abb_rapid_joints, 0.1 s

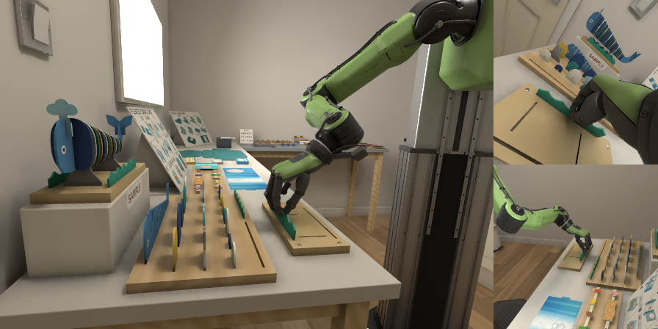R joints -24 51 109 -78 89, 337 -501 45, 0 -16 -99, 42 -90 14, 0, tips 15 41 123, 21 55 125, 4 54 124, -10 40 66. Torso joints 765. Base. Camera 904 -457 250, -96 -22 -18, -23 97 3
MoveAbsJ [-24.3,51.1,109.2,-77.8,88.9], vmax, fine, tool0;
g_MoveTo 0.0;
Set_thumb [15.1,41.1,123.5];
Set_index [20.8,54.8,124.7];
Set_middle [4.5,54.3,124.2];
Set_ring [-9.8,39.9,66.2];
Set_torso [764.6];
Set_base [0.0,0.0,0.0];

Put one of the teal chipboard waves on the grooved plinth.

MoveAbsJ [-24.4,51.3,109.4,-77.9,89.1], vmax, fine, tool0;
Set_thumb [16.0,52.4,119.6];
Set_index [21.1,49.7,122.9];
Set_middle [4.7,49.5,121.8];
Set_ring [-9.7,39.7,67.0];
Set_torso [758.1];
